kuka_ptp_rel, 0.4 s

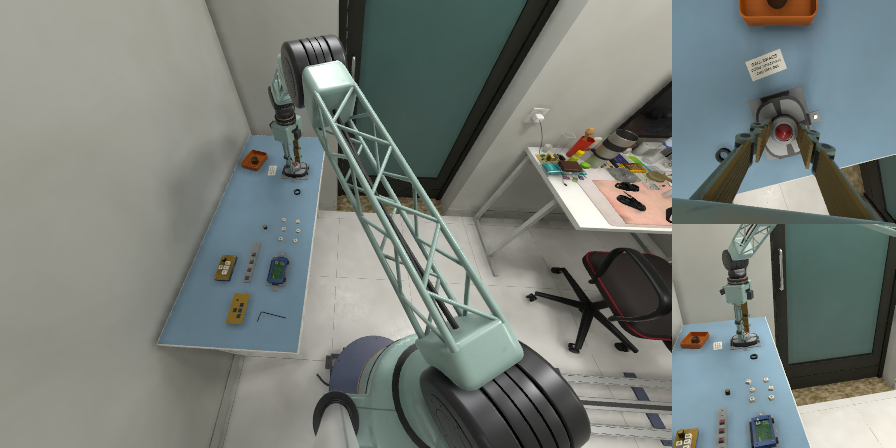R joints -27 71 54 0 55 -39, 952 478 54, 0 0 -100, 91 -41 0, 50. Torso joints 228. Camera 51 214 845, 56 3 -83, 5 -100 0

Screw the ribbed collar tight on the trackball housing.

PTP_REL {A1 0.03, A2 -0.03, A3 0.10, A4 0.07, A5 -0.14, A6 34.88}
GRIP(41.3)
